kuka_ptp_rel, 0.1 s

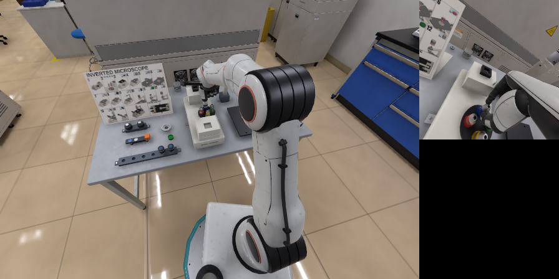R joints -22 26 93 -31 31 27, 722 247 840, 0 1 -100, 100 8 0, 13, tips 21 41 176, 23 89 178, 10 63 99, -14 59 87, -31 57 79. Torso joints 377. Base. Camera 15 164 1434, 59 5 -80, 9 -100 0

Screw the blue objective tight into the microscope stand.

GRIP(12.3)
SET_index({index_x -1.2, index_y 1.1, index_z -0.4})
SET_middle({middle_x -0.5, middle_y -0.5, middle_z 2.0})
SET_ring({ring_x 0.0, ring_y -1.5, ring_z 2.1})
SET_little({little_x 0.3, little_y -1.0, little_z 2.0})
